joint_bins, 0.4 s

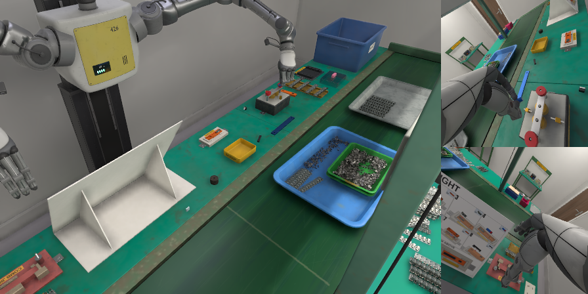R joints 9 134 -28 129 90 -20 43, 493 -500 1050, 0 0 -100, 100 0 0, 104, tips 9 -10 133, 25 112 135, 7 113 135, -11 113 131. L joints 66 95 -84 87 140 -46 -63, 569 570 894, 3 -2 -100, -69 72 -3, 0, tips 18 -41 123, 19 -60 125, 7 -47 72, -11 -45 64. Torso joints 666. Base. Camera 1193 -588 1552, -51 59 -62, 76 65 0

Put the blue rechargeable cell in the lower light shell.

128 128 128 128 128 128 128 255 128 128 128 128 128 128 128 128 128 128 128 128 131 121 133 136 131 101 92 1 128 128 128 128 128 128 128 128 128 128 128 128 128 128 128 128
